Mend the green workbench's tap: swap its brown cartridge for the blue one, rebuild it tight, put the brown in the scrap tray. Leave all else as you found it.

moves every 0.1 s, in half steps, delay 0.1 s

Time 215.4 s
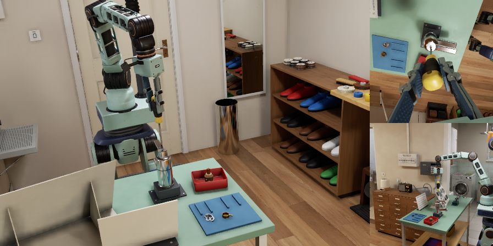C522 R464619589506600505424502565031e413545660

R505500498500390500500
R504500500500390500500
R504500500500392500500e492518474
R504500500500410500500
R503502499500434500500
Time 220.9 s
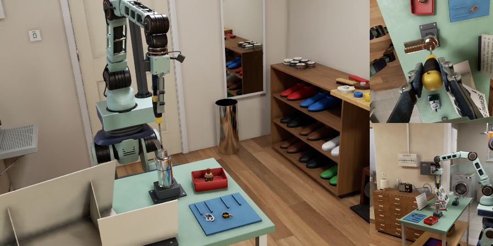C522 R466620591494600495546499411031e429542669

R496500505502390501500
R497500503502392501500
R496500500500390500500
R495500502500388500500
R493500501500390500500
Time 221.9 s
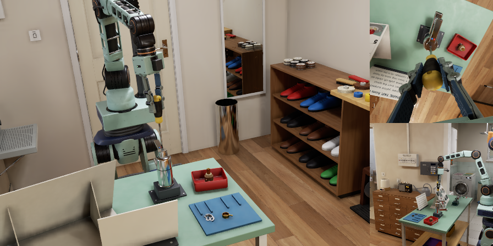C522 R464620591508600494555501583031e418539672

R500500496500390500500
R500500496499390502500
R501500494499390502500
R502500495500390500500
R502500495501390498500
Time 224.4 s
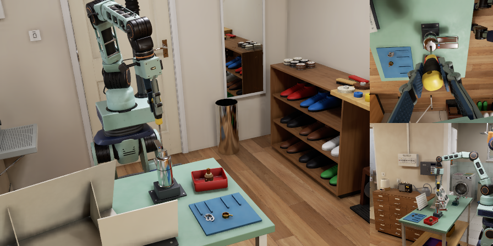C522 R464621590510600501460503592031e413543663

R500510504502612501500
R500510504501614503500
R502510505501614503500
R501510503502612501500
R501510503503614499500
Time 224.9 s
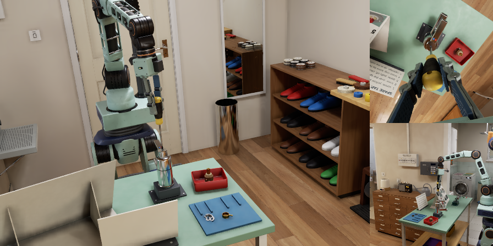C522 R464621591508599493558502581031e417539672

R504510502502614501500
R505510502502614501500
R504508500502612501500
R503508499503612499500
R503508499503612499500
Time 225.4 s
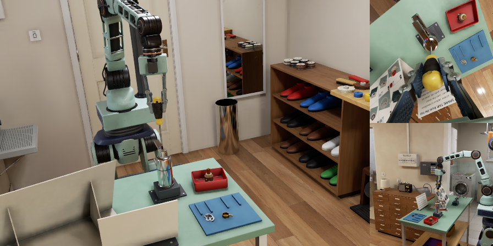C522 R465621591500600490600499491031e422539674

R503508497502614501500
R503508497502614501500e518512479
R502508496501614498500
R500508496501612498500
R502508496500612500500
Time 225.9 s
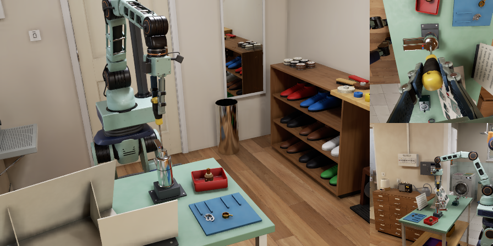C522 R466621590494600496542499409031e428541670

R502508496502612501500
R500508496500614500500
R498508495500614500500
R498508495500608500500
R499508497500592500500
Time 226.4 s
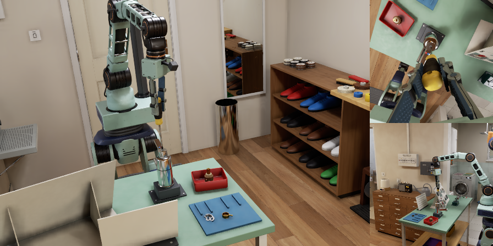C522 R466621589495600504443501418031e433545666

R499508497500568500500
R500508500500538500500
R501508498500516500500
hold
hold
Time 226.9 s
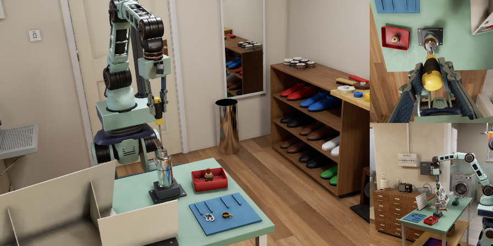C522 R466621589497600506415501448031e434545665

R501498498
R501490498500496500500
R502488501500476500500
R503494503500450500500
R503498503500422500500
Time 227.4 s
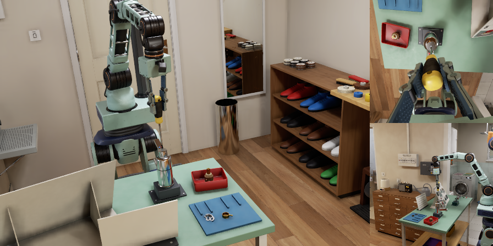C522 R466620589496600506422501437031e434545665

R503500503500400500500
R501500503500392500500
R500498504500390500500
R500500504500390500500e476488514
R499500506500390500500
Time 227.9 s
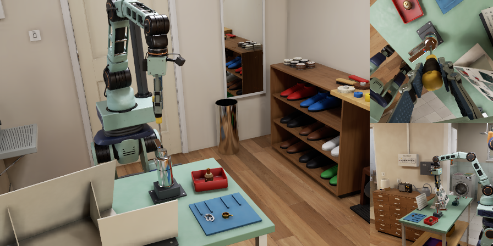C522 R467620590492600499506500400031e432544668

R498500505500392500500
R498500505500390500500
R496500505500390500500
R495498502502390501500
R495498502502390501500
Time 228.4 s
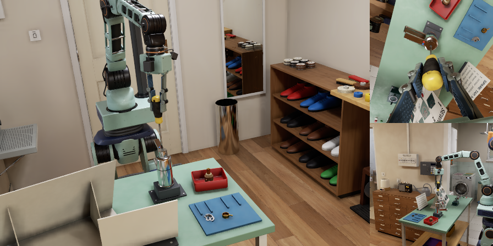C522 R466620591497600491589499454031e425540672

R496500500500390500500
R496500500500390500500
R496500500500388500500
R495500498500390500500
R495500498500390500500
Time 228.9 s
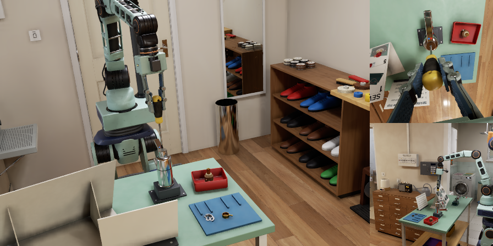C522 R464620591505599491584500554031e420539674

R497500497500390500500
R498500495500390500500e479512473
R498500495500390500500
R498500495500390500500
R502500495500388500500
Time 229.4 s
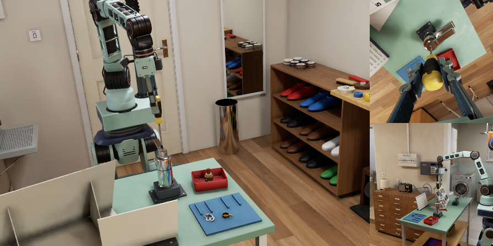C522 R463620590510600499497501600031e415541668

R504500495498388499500
R502502495498392499500
R503500497500390500500
R503500497500390500500
R505500498500390500500
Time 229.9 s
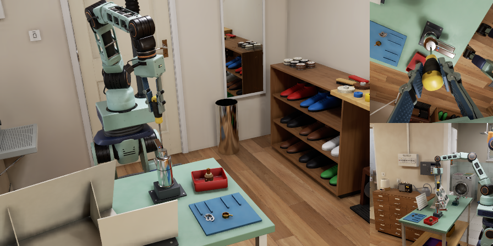C522 R464620589506600507412502547031e413546659

R504500500500390500500
R506500501500394500500
R506500501500410500500
R504500500498434499500
R502510501500464500500
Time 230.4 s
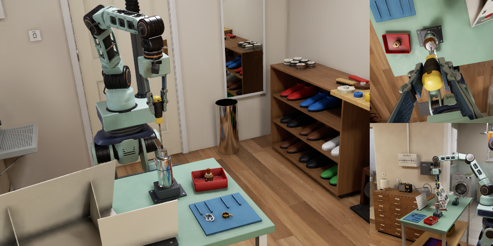C522 R466620589498600507410501457031e413551652

R499518502500492500500
R498514499500524500500
R496510498501556498500
R496510498501586498500
R496510498500608500500
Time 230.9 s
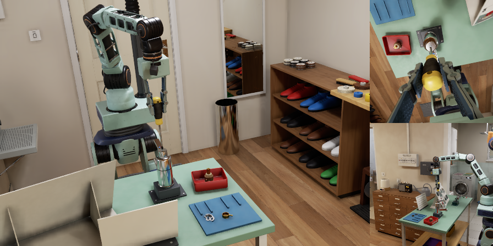C522 R465621589500600508403502474031e412550652

R497510501500616500500
R496510500500618500500
R497510503500620500500
R497510503502616501500
R497510501502596501500
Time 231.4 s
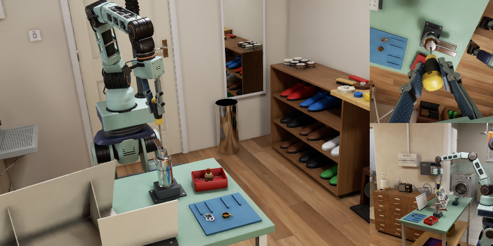C522 R464621589508600504431503572031e413545660

R499510502502574501500
R500510500501544503500
R500510500499518502500
hold
hold
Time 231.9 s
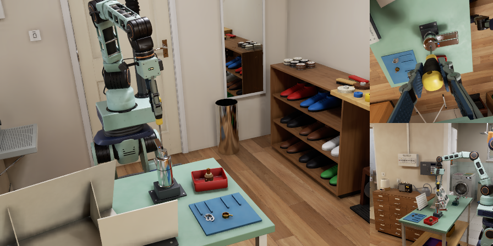C522 R464621590510600501467503594031e415543665

R498508499502528501500
R498508499502554501500
R499508502500578500500
R500508504500594500500
R501508503502588501500
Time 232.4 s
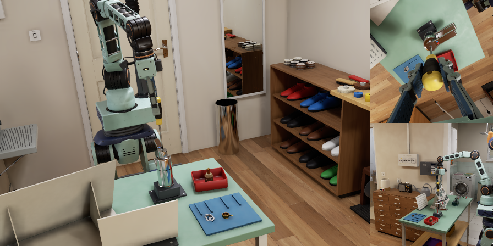C522 R464621590510599497508502600031e416541668

R501508503502568501500
R500508500502542501500
hold
hold
R498482499
